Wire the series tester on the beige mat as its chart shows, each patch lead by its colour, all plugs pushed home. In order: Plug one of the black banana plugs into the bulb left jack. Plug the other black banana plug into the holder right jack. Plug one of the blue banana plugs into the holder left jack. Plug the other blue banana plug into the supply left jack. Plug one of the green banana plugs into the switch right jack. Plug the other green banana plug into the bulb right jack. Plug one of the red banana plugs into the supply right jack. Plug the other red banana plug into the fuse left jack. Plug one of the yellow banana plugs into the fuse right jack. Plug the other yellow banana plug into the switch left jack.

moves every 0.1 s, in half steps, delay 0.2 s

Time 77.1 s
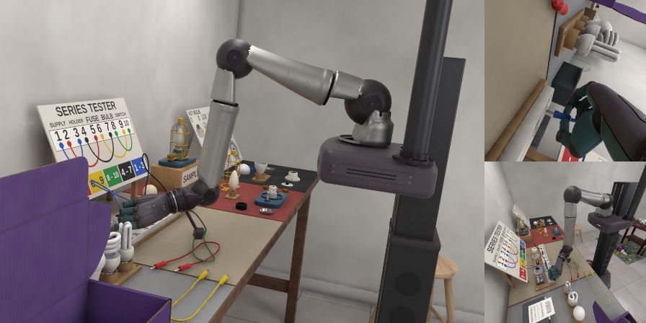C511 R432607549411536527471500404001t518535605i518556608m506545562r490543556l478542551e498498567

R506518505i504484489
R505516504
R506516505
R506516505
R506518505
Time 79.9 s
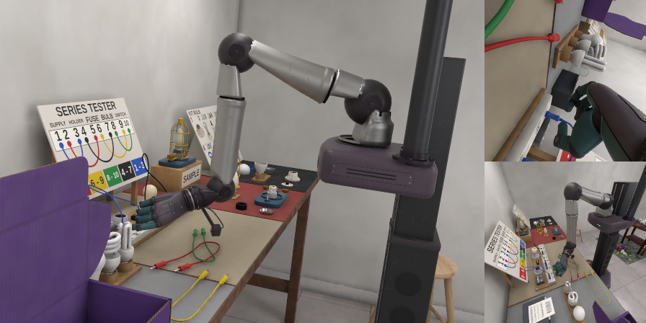C511 R445605549412542525474501404012t518528607i518565608m506544567r490541559l478541553e499492567

R577472564495484458500m500500502l500500502
R573478569495484458500m500500502r500500502
R571484572495484458500r500500502
R568490575495484458500l501500501
R563498576495484458500r500499501l501500501
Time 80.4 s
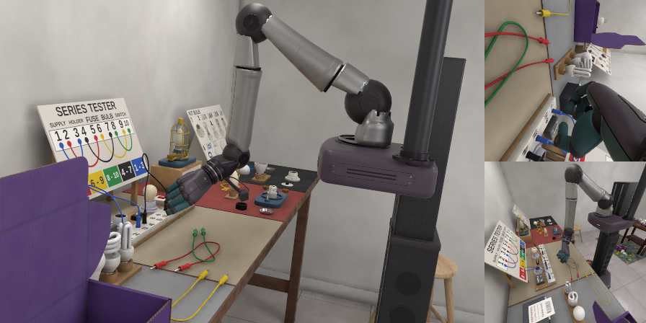C511 R463598561426566513486504401010t517529606i518565608m506543573r490541564l478540558e508473577

R557506573497484456500
R552516570497484456500l500500501
R544522566497484459500
R538534561497486462500
R533542552498488468500
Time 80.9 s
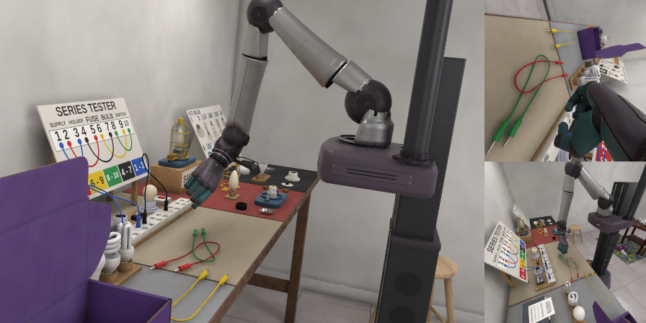C511 R477599576449586502500503400010t517529606i518565608m506543574r490540566l479540559e514467584

R523548536499492476500
R513544523
R504530511
hold
hold
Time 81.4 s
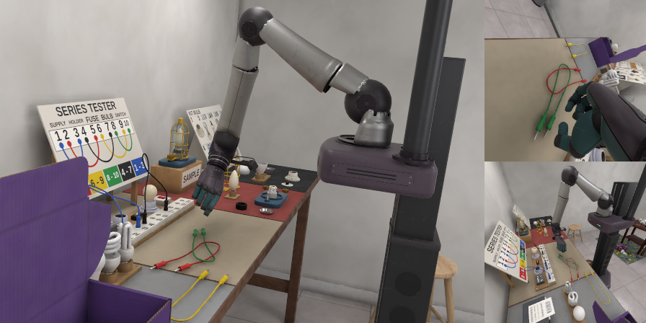C511 R484608585469595497508500400010t517529606i518565608m506543574r490540566l479540559e509476586

R503500500
hold
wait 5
R493508499
R484520498
R480534497
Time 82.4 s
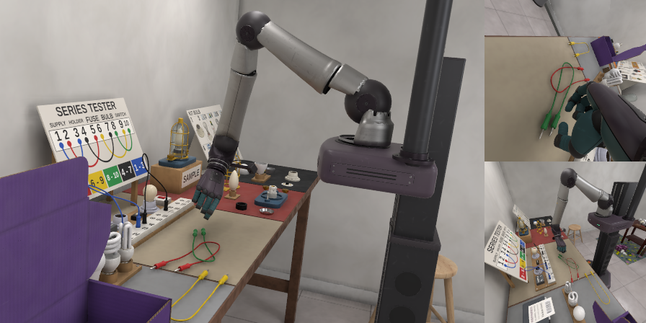C511 R484610586469595498508500400010t517529606i518565608m506543574r490540566l479540559e508478586

R481542498
R488548498
R494546501
R499538502
R502526501
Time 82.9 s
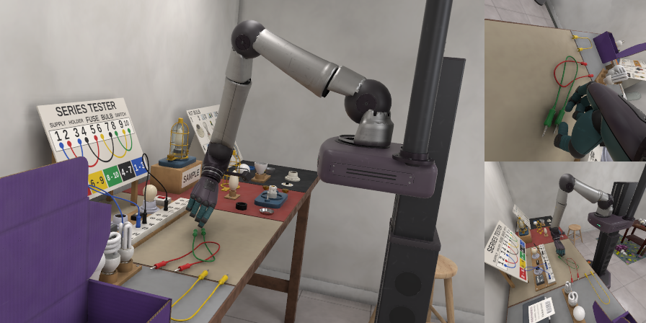C511 R480617586469595498508500400010t517529606i518565608m506543574r490540566l479540559e505485587

R504514501
R508506499500502500500
R517502501500508500500
R524500502500512500500
R533500503500516500500
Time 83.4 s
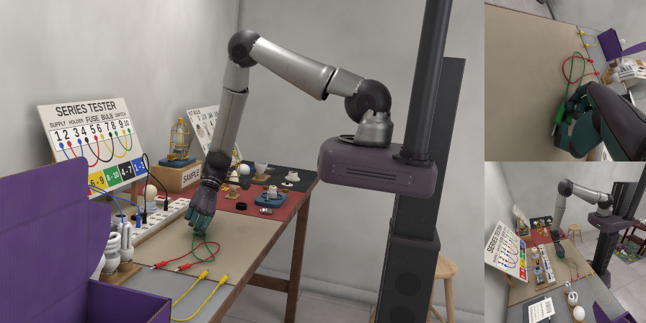C511 R480623586469595498508500400010t517529606i518565608m506543574r490540566l479540559e503490588

R537500504500518500500
R539500503500520500500
R537498504500520500500
R532500502500516500500
R523500503500512500500
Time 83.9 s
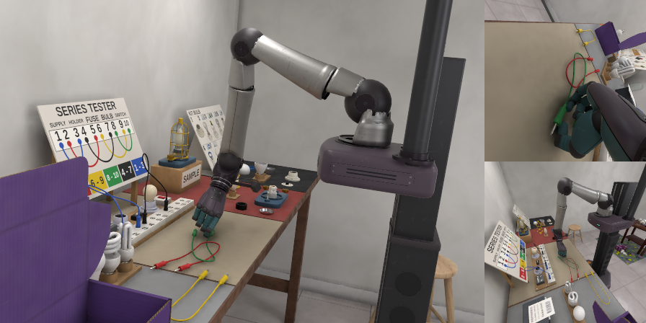C511 R487623586469595501496500400010t517529606i518564608m506543574r490540566l479540559e505488592

hold
hold
hold
R501480498
R500462497500498500500
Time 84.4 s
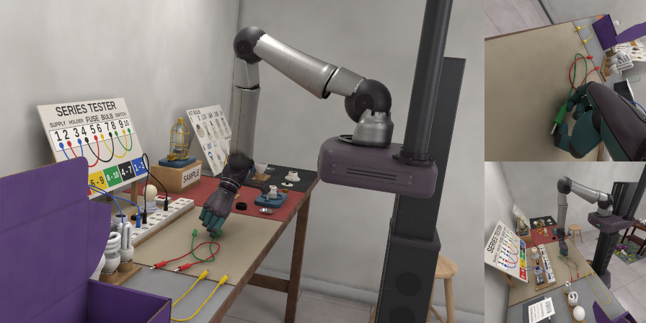C511 R491623587470595504487500401010t517529606i518565608m506543574r490540566l479540559e507487595

R499456494504490498500
R499464494506480492500
R501474496510470487500
R500480497512462484500
R501486496512460484500
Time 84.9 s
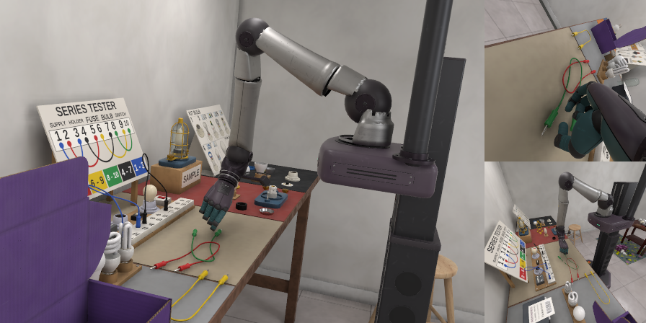C511 R491617586471596504493502400010t517529606i518565608m506543574r490540566l479540559e508482591

R501490496514460483500
R501490496511460483500
R501490496512460482500
R501490496511460483500
R501492496514458483500
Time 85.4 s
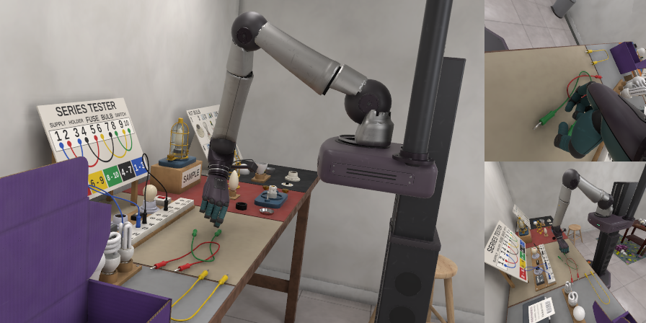C511 R491614585481598506523510403010t517529606i518565608m506543574r490540566l479540559e505480577

R504492495512458484500
R502492494514460483500
R502492494512460484500
R502492494514460483500
R505494494514460483500
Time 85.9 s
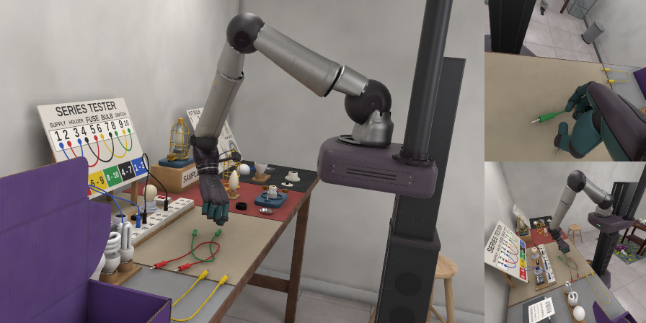C511 R491612584491599511553514416010t517529606i518565608m506543574r490540566l479540559e503482564

R505494494514460483500
R505494494511460483500
R503494492511460483500
R505496494512460484500e503534426
R505496494512458484500e509540412
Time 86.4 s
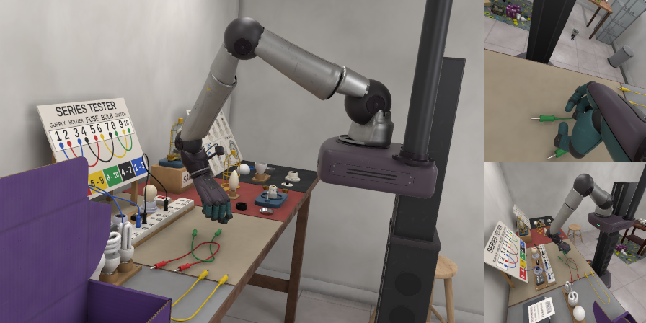C511 R492611583499598519577512438010t517529606i518565608m506543574r490540566l479540559e502486550

R506494492512458484500e512546408
R506494492512460484500e517546411
R507496491512464484500e520550414
R509496489511468486500e521544425
R509496489509474489500e521536438
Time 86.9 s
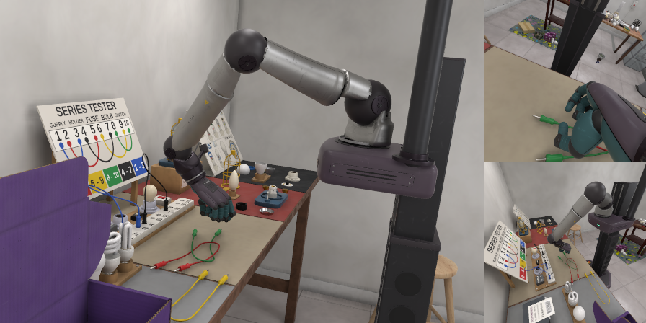C511 R493610582504596528594506466010t517529606i518565608m506543574r490540566l479540559e504493533

R510496490506482492500e521528448
R509496495504490495500
hold
R503498500
hold
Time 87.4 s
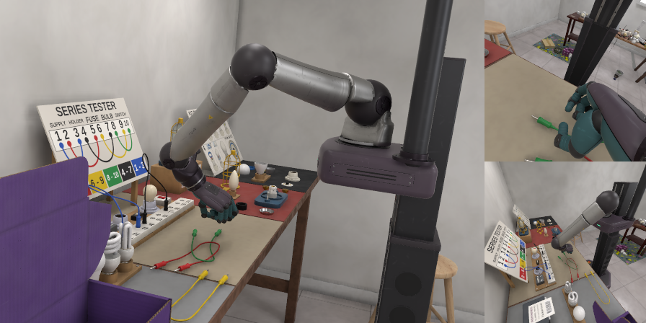C511 R495609579506593535599500484010t517529606i518565608m506543574r490540566l479540559e509501519

hold
R503512510499502502500
R503524518499506502500
R503540528500512500500
R501548531500516500500
R500552528500514500500
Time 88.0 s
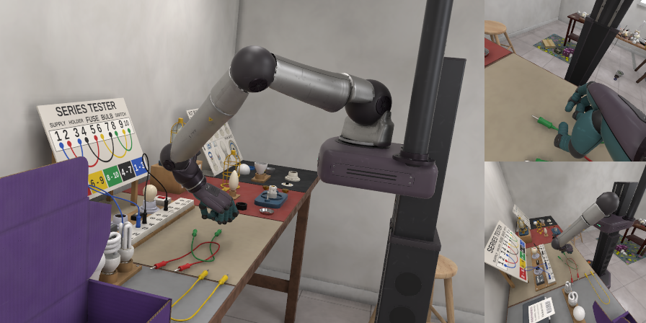C511 R495611580506593535599500483010t517529606i518565608m506543574r490540566l479540559e508502520

R503550522
R502540514500504500500
R504530508
R500518503
R503508502
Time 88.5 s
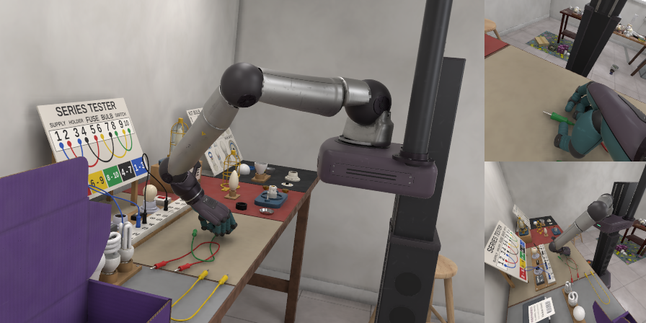C511 R495622586510593535597499475010t517529606i518565608m506543574r490540566l479540559e503512527

hold
Rt500505500i500495500
hold
Ri501495500
Ri501495500
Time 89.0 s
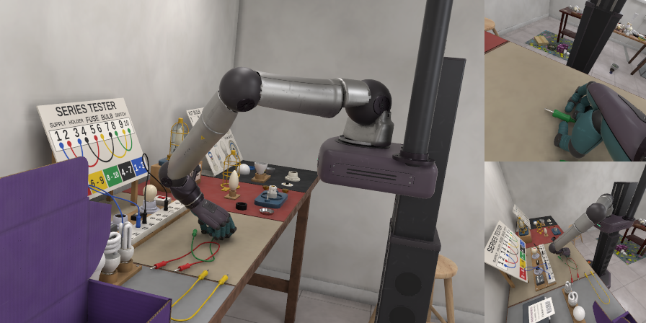C511 R495624586510593535597499474007t518531606i518562608m506543574r490540566l479540559e503514528

Ri501495500
Rt500499501i500499500
Rt500502498i500496497m500500499r500500499l500500499
Rt501508496i501492495m500500497r500500497l500500497
Rt501509495i502491494l501500497
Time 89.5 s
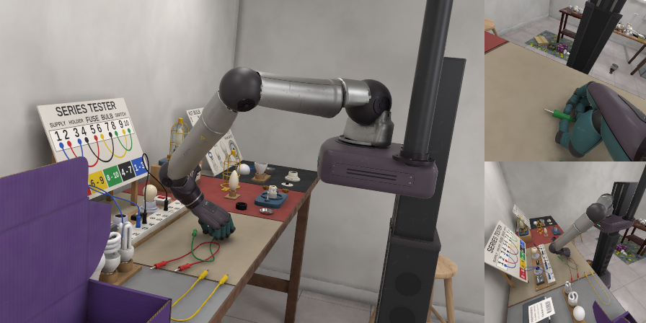C511 R495624586510593535597499474002t518534606i519558608m506543574r490540566l479540559e503514528

Rt501504498i501495498m500500497r500500497
Rt501505499m500500497r500500497l501501498
Rm500500497l501500498
Rt500505498m500500497r500500497l500500498
Rm500500497l500500498
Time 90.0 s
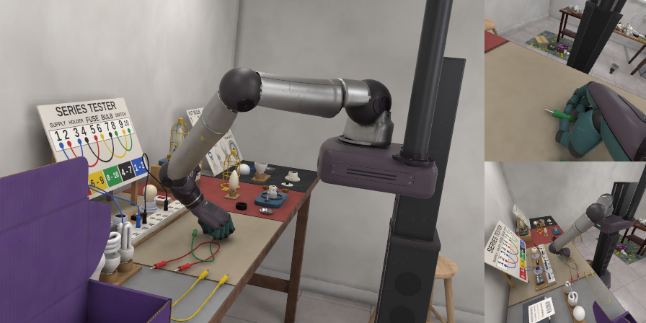C511 R495624586510593535597499474001t518535606i519557607m506544570r490540562l479540555e503514528

R504496501m500500497r500501497l500500498
R513484500
R526468500499500502500m500500497r500501498l500501498
R544446502498504506500
R556432506497508510500
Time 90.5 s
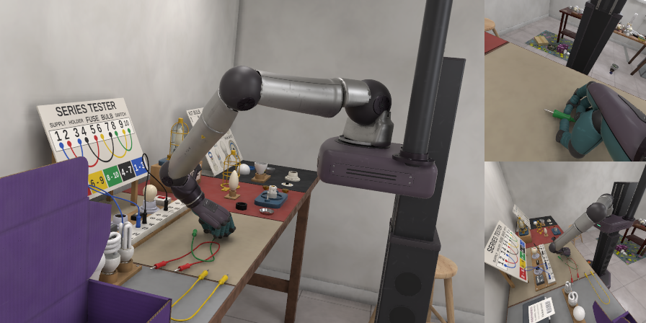C511 R496623586510593535597500475001t518535606i519557607m506544565r490540558l479540553e503513527

R557428515492514517500m500501499r500501499l500501499
R549434521488522524500
R536446526486526530500
R524454527485528532500r499502499
R513462528484528533500
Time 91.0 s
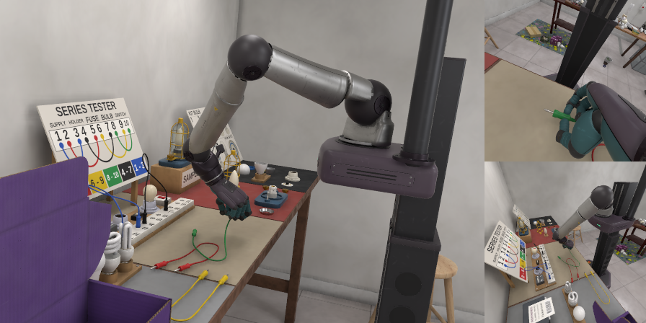C511 R506609588501596529593509465001t518535606i519557607m506545563r490542556l478542551e506496527

R508468529484528533500
R503472531484528533500
R499474533485528532500
R495474535485528532500
R491476537484528533500
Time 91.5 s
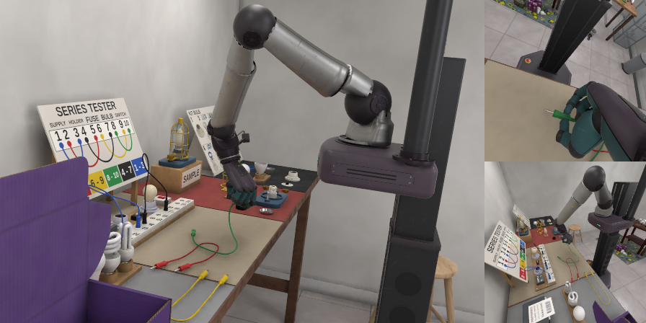C511 R507602594482596519579526444001t518535606i519557607m506545563r490543556l478542551e507479541

R486478537484526533500
R483480540485528534500
R479480539485528534500
R475482541484528533500
R473484543484526533500
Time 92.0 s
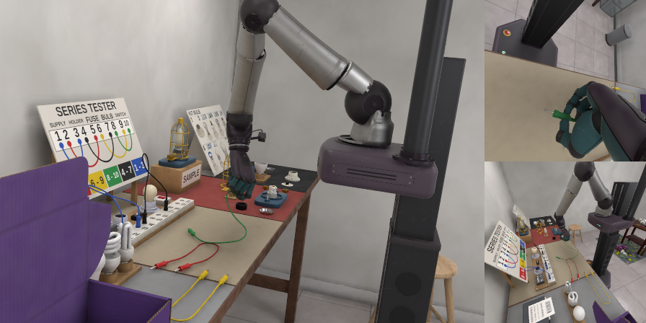C511 R503597602462591514557535426001t518535606i519557607m506545563r490543556l478542551e510469559

R471486543484526533500
R468488543485528534500
R465490544485528534500
R462492544485528534500
R461494543484528533500i501494498
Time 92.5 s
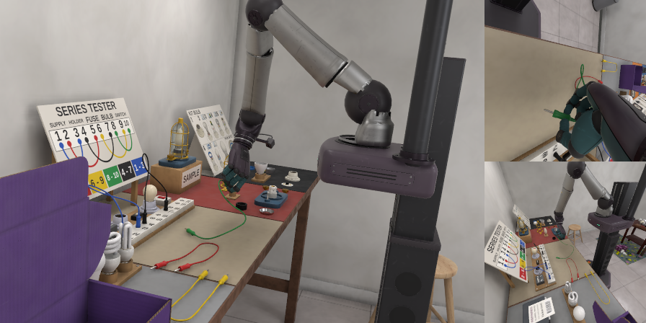C511 R496593611443581514531537412001t518535606i519557607m506545563r490543556l478542551e513466577

R459494542484528533500
R459496542484528533500t501507497i501493497
R459498539485528534500t501506497i501494497
R460502537485528534500t501507497i501493496
R458502536485528534500t501508496i501492495
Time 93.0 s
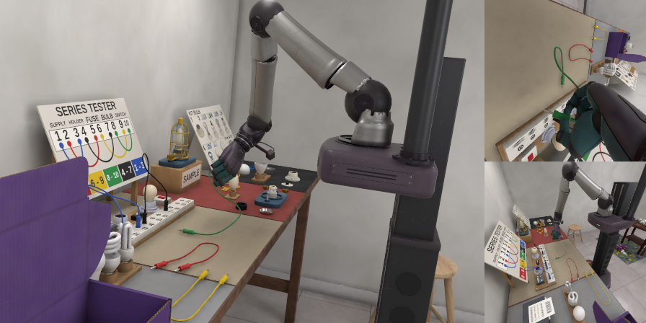C511 R486592621428567519502530405001t518535606i519557608m506545563r490543556l478542551e516469592

R458504536485528534500t501510495i502491494
R456506536485526534500t501511494i502490494
R454510535485526534500t502512494i503489494
R449514538485528534500i502489494
R443520539485528532500
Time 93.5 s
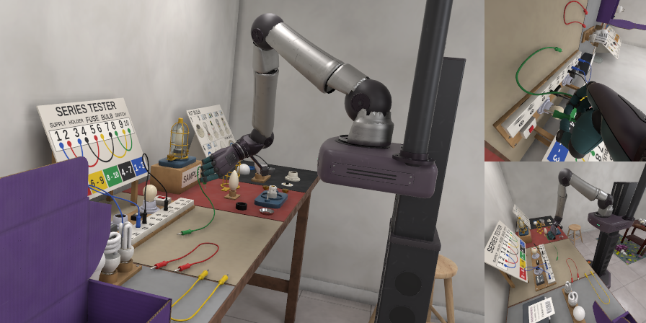C511 R475592629418550529476516404000t518535605i519556607m506545563r490543556l478542551e518477606

R439532541487522526500
R442542538492514519500
R456548526497508510500
R475546516
R489532504
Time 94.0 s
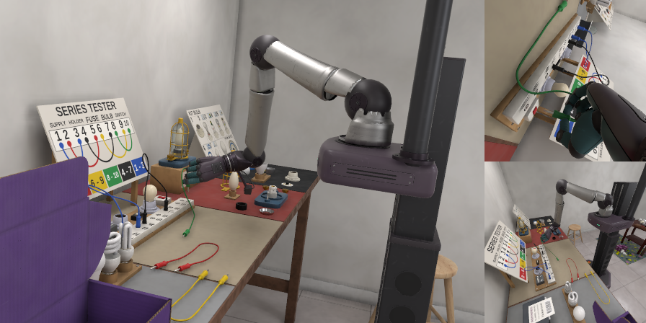C511 R462598639415536538459500409000t518535606i520556608m506545563r490543556l478542551e518491616

Rt502510495i501491495
Rt502506497i500495497
Rt502505498i500496498
hold
Rt500506498i501493497
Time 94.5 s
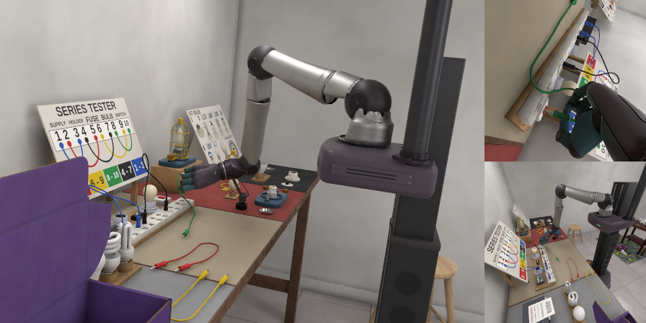C511 R460603640415536539458500409001t518535606i519556608m506545563r490543556l478542551e518498618

hold
R502500501
R502502501
R500506503
R502508501
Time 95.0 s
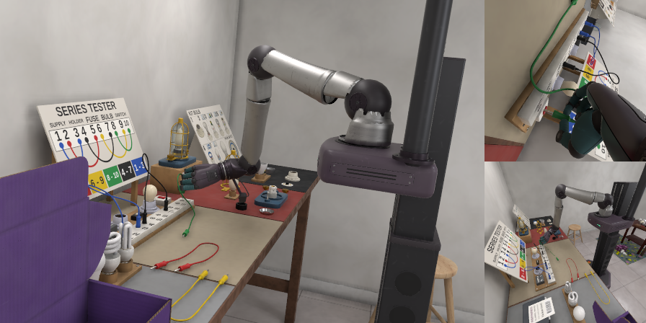C511 R460603640415536539458500409001t518534607i519556608m506545563r490543556l478542551e517498618

R500508500
R501510498
R501508498
hold
Rt501508496i501493496
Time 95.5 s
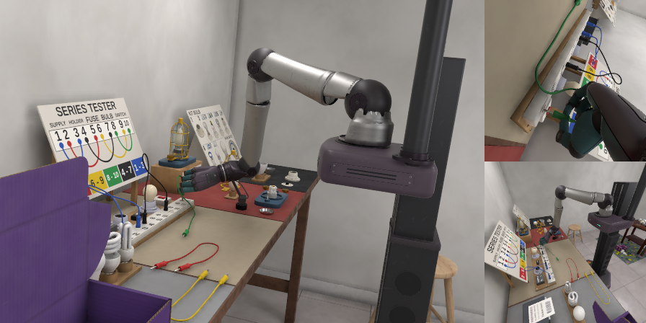C511 R459606640415536539458500409001t518534607i519556608m506545563r490543556l478542551e517500618

Rt501509496i501492496
Rt501510495i502490495
Rt501511494i502489494
R503504500t502516491i503485490
R504512501t502517490i503484489
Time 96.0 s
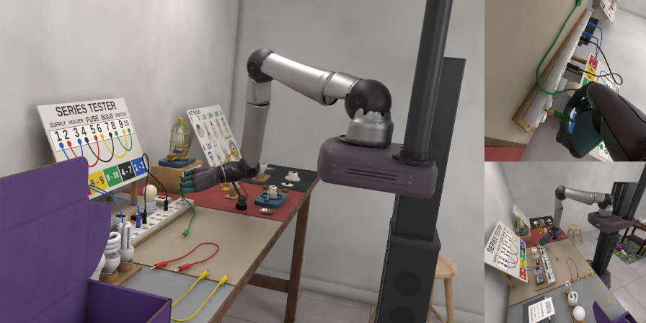C511 R459606640415536539458500409001t517535606i519556608m506545563r490543556l478542551e517501618

R504518501t502516491i503485490
R504518501t502517490i503483489
R506518502
R505514504i503483489
R506516502
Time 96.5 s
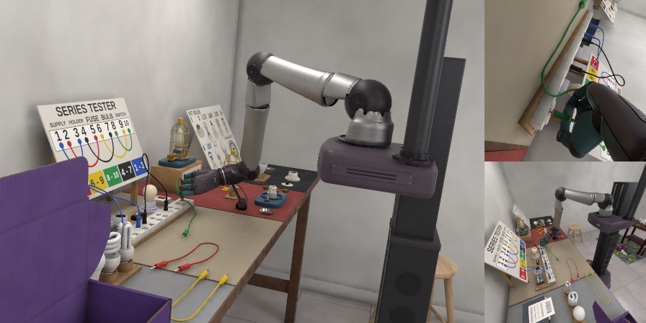C511 R459608640415536539458500409000t517536606i519556608m506545563r490543556l478542551e517503619

R506518502
R506520502
R507520503
hold
R506514505
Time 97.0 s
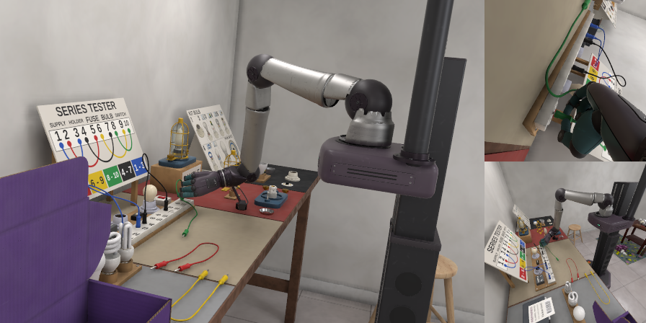C511 R460610640415535539458499409000t515536605i518556608m506545563r490543556l478542551e517505619

hold
R504510501
R503508500
R503504500
R503500500
R500496500
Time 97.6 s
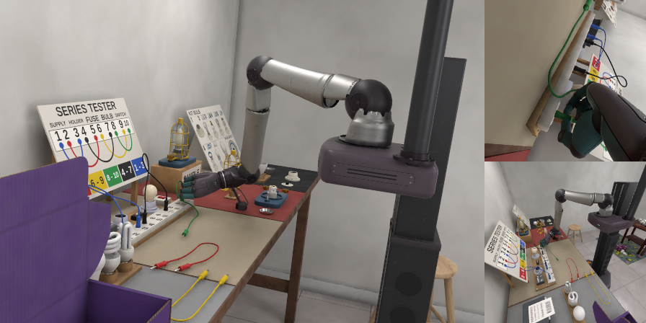C511 R460611640415536539458499409000t515536606i518556609m506545563r490543556l478542551e517506620

R500494500
hold
hold
hold
Rt503515492i503485490m500500501r500500501l500500501
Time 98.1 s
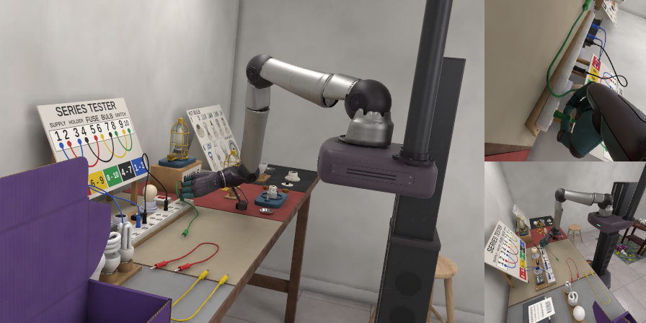C511 R460610640415536539458500409000t517536606i519556609m506545563r490543556l478542551e517505619

R504498498t502508496i502493495m500499505r500499502l501499504
R517492491t500496500i499506499m500500506r500498505l501498506
R533484481498500499500i499506499m500498508r500498508l501498506
R547472463491506495500t499489502i497513499m500500507
R550464453483510489500t500493501i499507500r500499505l500499503
R543462450476516486500t500492500i499507500r500500502l500500502
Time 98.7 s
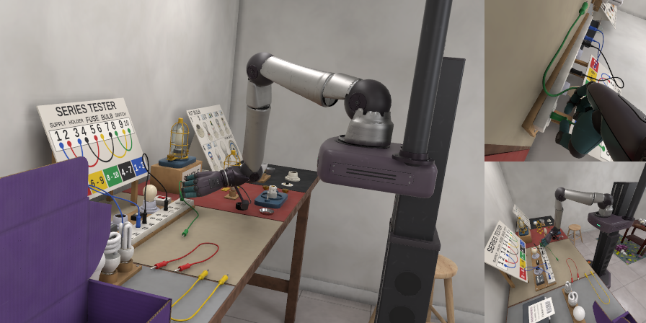C511 R463609639416536539458500409005t517532606i518562608m506543571r490541563l479540557e517503619

R533466452470520483500i500504500
R523472455467522481500
R517474457465522480500t500501500i500499500
R513478462465522480500t500504499i500496499m500500499l501500499
R509480463467522481500t500504500i500496500m500500501l501500500
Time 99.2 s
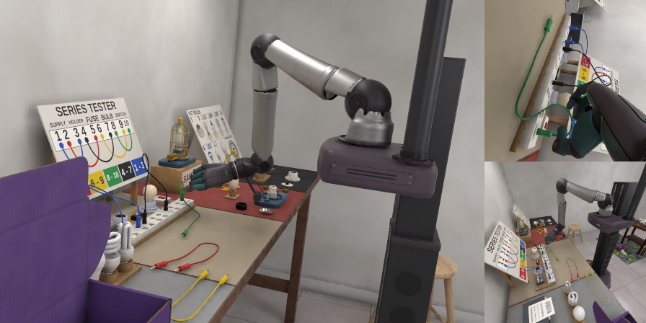C511 R471602628426554541445488417020t517523606i517571608m506544574r490541566l478539560e519490616

R509482463467524481500t500504500i500495500m500500501
R506482464467524481500
R504484463465524480500i500498500
R502486463465522480500t500499500i500498500
R502488463465522480500t500505498i501493497m500500497r500500498l500500498
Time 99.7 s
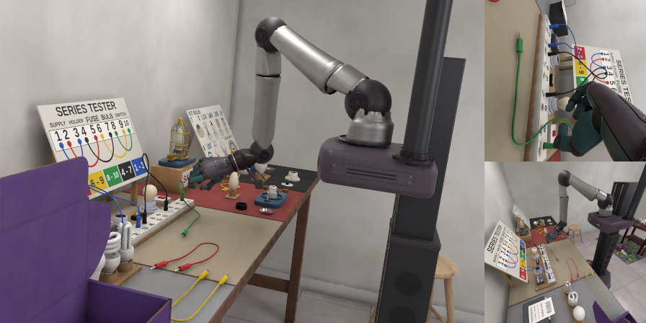C511 R474599620443574536429477433012t517528606i517565607m506544575r490541566l479539559e521479612

R500490464467522481500t500501499i500498499m500500499r500499500l500499500
R500492464467522481500t501506498i501495498m500500498r500500498l500500498
R499492466467522481500t500499501i499504502m500500502r500500501l500500501
R499496466465522480500
R499498466465524480500
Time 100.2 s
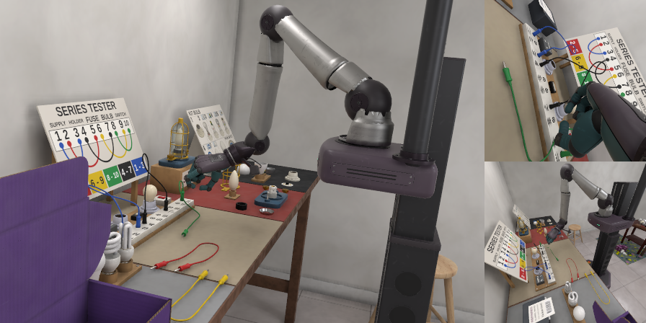C511 R474597612461589522415474453005t518532605i518560606m506544572r490540564l479539558e523471608

R498500468465524480500
R497502469467524481500
R495504471467522481500
R495508471467522481500
R497510472467522481500
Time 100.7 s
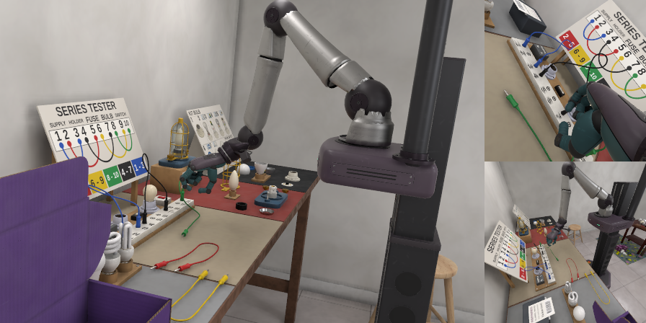C511 R474598604477597503405479476009t517530606i518565608m507544575r490540566l479539559e526467607

R497512472467522481500
R498514473467522481500
R497520475467522481500
R496526473468522482500
R496532473471518485500
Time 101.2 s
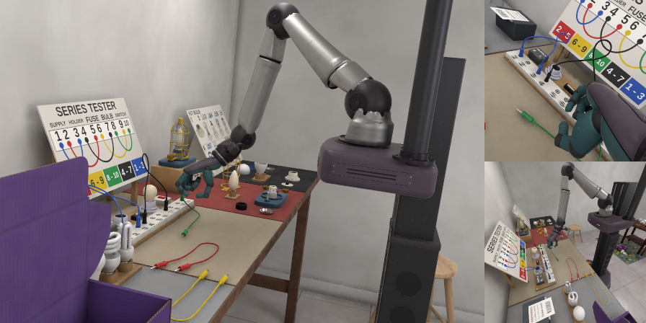C511 R473601597491598480401490497009t517530606i518565608m507544575r490540566l479539559e528469611

R499536476480514489500
R501538480488508493500
R500528487
R501514493
hold
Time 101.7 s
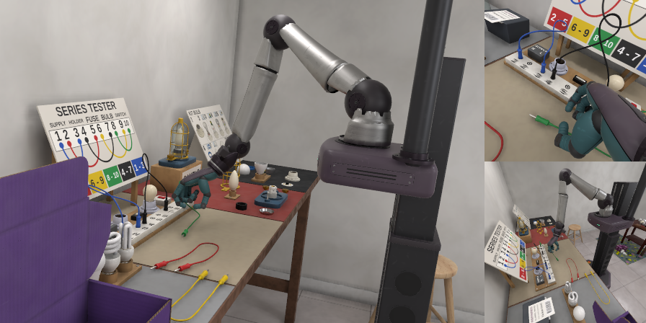C511 R473608591497593465400500509009t517530606i518565608m507544575r490540566l479539559e527476617

hold
R502510491
R499524482500502500500
R498540470
R496548466500504500500
R498552468
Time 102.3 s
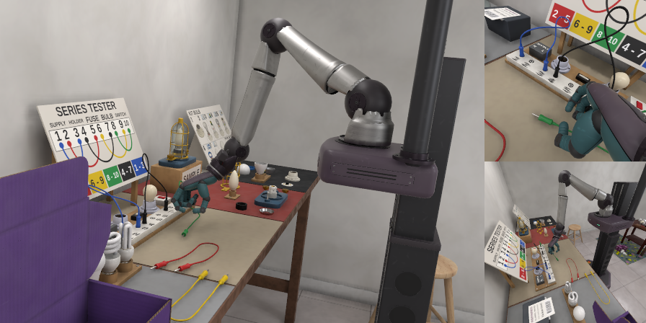C511 R473611589497593464400500509009t517530606i518565608m507544575r490540566l479539559e524479616

R497550475
R500542484
R501530493
R502516497
R503506500
